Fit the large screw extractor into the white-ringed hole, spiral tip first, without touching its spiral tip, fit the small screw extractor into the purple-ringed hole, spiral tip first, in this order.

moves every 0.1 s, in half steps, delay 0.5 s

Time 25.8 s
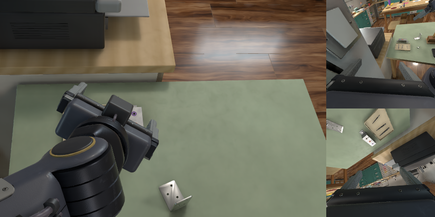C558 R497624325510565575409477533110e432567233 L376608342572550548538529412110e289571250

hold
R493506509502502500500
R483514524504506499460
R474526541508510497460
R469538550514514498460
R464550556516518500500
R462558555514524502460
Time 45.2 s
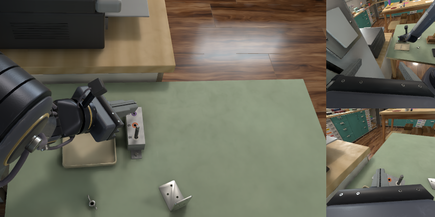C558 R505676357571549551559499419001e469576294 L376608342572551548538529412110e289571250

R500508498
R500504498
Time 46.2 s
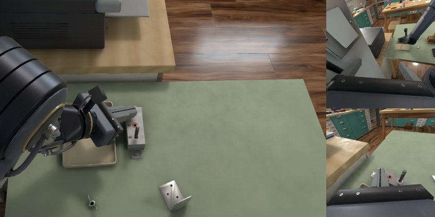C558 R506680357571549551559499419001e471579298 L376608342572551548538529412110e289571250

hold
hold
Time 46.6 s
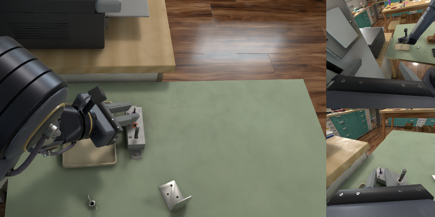C558 R505681357571549551559499419022e471579298 L376608342572551548538529412110e289571250

R458454468495500507500
R451440463490500513500
R453430463485500520500
R460432468483500524500
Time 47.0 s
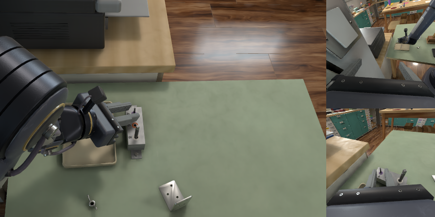C558 R505680357571549550559499419022e470578297 L376608342572551548538529412110e289571250

R471446480487500520500
R479464489492500515500
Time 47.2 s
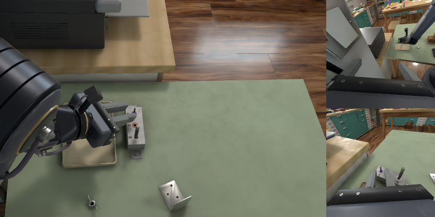C558 R502677354570551550559499419022e467574291 L376608343572551548538529412110e289571250

R493482495495500507500
R498492498
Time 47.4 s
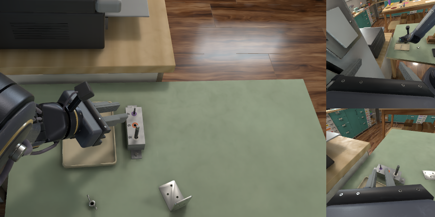C558 R496670350567557547559499419031e462568279 L376608342572551548538529412110e289571250

hold
hold
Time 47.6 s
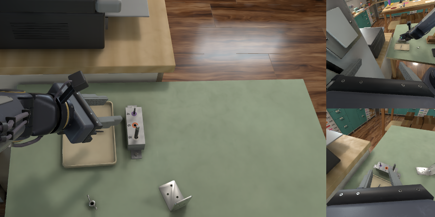C558 R492663347562565544559499419050e458566268 L376608342572551548538529412110e289571250

hold
hold
